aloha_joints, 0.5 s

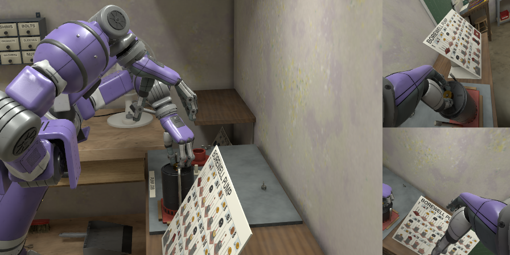R joints 35 121 50 115 117 -88 46, 379 -242 393, 0 0 -100, 100 0 0, 96, tips 15 -12 123, 21 106 124, 4 106 125, -13 107 122. L joints 143 44 -91 129 86 -62 40, 419 17 162, -3 1 -100, -64 77 3, 16, tips 16 -32 124, 24 -64 125, 4 -62 124, -10 -42 57. Torso joints 306. Base. Camera 344 -1233 707, 9 94 -33, 99 -10 -3
[2.489, 0.769, -1.592, 2.258, 1.507, -1.079, 0.703, 0.17, 0.016, -0.032, 0.124, 0.024, -0.064, 0.125, 0.004, -0.062, 0.124, -0.010, -0.042, 0.057, 0.614, 2.115, 0.881, 2.003, 2.035, -1.539, 0.807, 1.00, 0.015, -0.012, 0.123, 0.021, 0.106, 0.124, 0.004, 0.106, 0.125, -0.013, 0.107, 0.122, 0.306, 0.000, 0.000, 0.000]

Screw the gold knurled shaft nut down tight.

[2.225, 0.657, -1.366, 1.861, 2.117, -1.303, -0.694, 0.02, 0.018, -0.067, 0.107, 0.021, -0.046, 0.119, 0.005, -0.047, 0.117, -0.010, -0.042, 0.056, 0.616, 2.116, 0.882, 1.999, 2.036, -1.543, 0.804, 1.00, 0.015, -0.012, 0.123, 0.021, 0.106, 0.124, 0.004, 0.106, 0.125, -0.013, 0.107, 0.122, 0.305, 0.000, 0.000, 0.000]
